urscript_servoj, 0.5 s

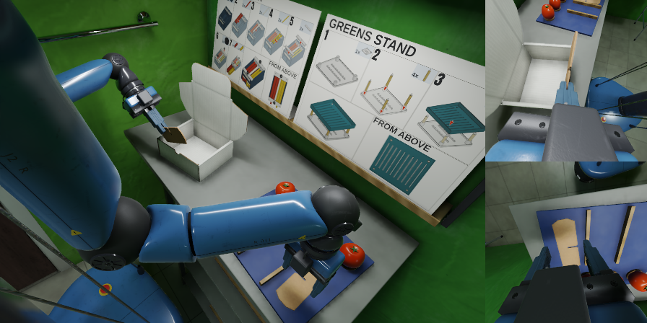R joints 39 3 95 0 -98 147, 371 -456 78, 0 -1 -100, 11 99 -1, 66. L joints 10 -4 97 50 -93 -98, 430 103 122, 11 -75 -65, -99 -3 -13, 2. Torso joints 787. Base. Camera 75 -508 631, 57 46 -68, 68 -73 7
servoj([0.6864, 0.0574, 1.6623, -0.0078, -1.7175, 2.5618]) # right
rq_move(77) # right
servoj([0.1659, -0.0689, 1.6966, 0.8651, -1.6280, -1.7165]) # left
rq_move(250) # left
set_torso([0.787])
set_base([0.000, 0.000, 0.0000])

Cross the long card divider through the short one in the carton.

servoj([0.6928, 0.0613, 1.4997, 0.0034, -1.5535, 2.5652]) # right
servoj([0.1667, -0.0684, 1.6953, 0.8664, -1.6282, -1.7175]) # left
rq_move(255) # left
set_base([0.000, 0.000, 0.0001])
